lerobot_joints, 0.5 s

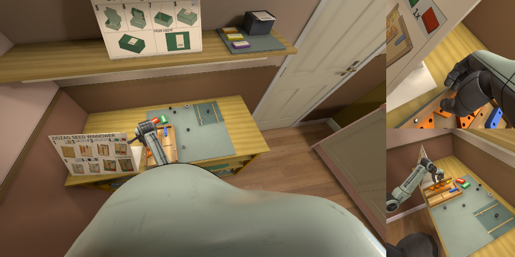R joints -10 11 103 11 -85 -3, 589 153 95, -16 10 -98, 95 30 -13, 29, tips 20 32 149, 31 80 150, 8 81 150, -13 49 79. Torso joints 748. Base. Head -20 57. Camera 98 -24 876, 51 -19 -84, -34 -94 0
{"j1.pos": -9.7, "j2.pos": 10.8, "j3.pos": 103.1, "j4.pos": 10.6, "j5.pos": -85.0, "j6.pos": -2.5, "grip.pos": 25, "thumb_x.pos": 19.6, "thumb_y.pos": 32.4, "thumb_z.pos": 149.0, "index_x.pos": 30.9, "index_y.pos": 79.8, "index_z.pos": 150.0, "middle_x.pos": 8.2, "middle_y.pos": 80.6, "middle_z.pos": 150.2, "ring_x.pos": -13.4, "ring_y.pos": 48.5, "ring_z.pos": 79.3, "t1.pos": 748.4, "forward.pos": 0.0, "left.pos": 0.0, "turn_left.pos": 0.0, "pan.pos": -20.1, "tilt.pos": 56.7}

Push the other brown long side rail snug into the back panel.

{"j1.pos": -9.9, "j2.pos": 10.3, "j3.pos": 98.3, "j4.pos": 9.6, "j5.pos": -79.3, "j6.pos": -3.5, "grip.pos": 25, "thumb_x.pos": 19.8, "thumb_y.pos": 32.5, "thumb_z.pos": 149.0, "index_x.pos": 31.0, "index_y.pos": 79.7, "index_z.pos": 150.0, "middle_x.pos": 8.2, "middle_y.pos": 80.3, "middle_z.pos": 150.0, "ring_x.pos": -13.4, "ring_y.pos": 48.7, "ring_z.pos": 79.5, "t1.pos": 748.2, "forward.pos": -0.1, "left.pos": 0.0, "turn_left.pos": 0.0, "pan.pos": -20.0, "tilt.pos": 56.7}
